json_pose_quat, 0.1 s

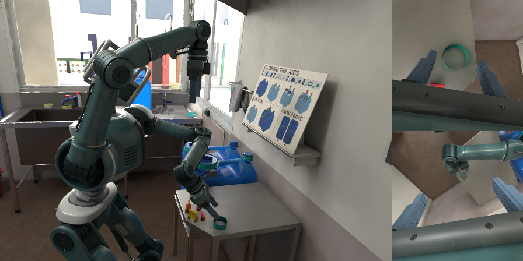R 352 -25 1316, 0 0 -100, 0 100 0, 110. L 458 -27 872, 63 11 -77, 15 -99 -1, 68. Base. Camera 467 -880 1482, -12 94 -32, 99 14 6
{"right": {"position": [0.352, -0.025, 1.316], "rotation": [0.000, 0.000, 1.000, 0.001], "gripper": 0.110}, "left": {"position": [0.458, -0.027, 0.872], "rotation": [0.031, -0.938, -0.070, -0.337], "gripper": 0.068}, "base": [0.000, 0.000, 0.000]}

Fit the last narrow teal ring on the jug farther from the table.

{"right": {"position": [0.352, -0.024, 1.316]}, "left": {"position": [0.461, -0.027, 0.862], "rotation": [0.028, -0.939, -0.069, -0.336]}}
